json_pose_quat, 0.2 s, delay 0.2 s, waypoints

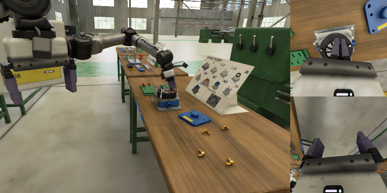R 519 -78 1131, 0 0 -100, 0 -100 0, 94. L 312 643 943, 25 22 -94, 62 -78 -2, 4. Camera 911 -175 1256, -66 66 -36, 70 72 2
{"right": {"position": [0.519, -0.078, 1.131], "rotation": [0.000, 1.000, 0.000, 0.000], "gripper": 0.094}, "left": {"position": [0.312, 0.643, 0.943], "rotation": [0.064, -0.931, -0.324, -0.159], "gripper": 0.004}}

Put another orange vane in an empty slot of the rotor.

{"right": {"position": [0.519, -0.076, 1.131]}, "left": {"position": [0.311, 0.642, 0.934], "gripper": 0.000}}
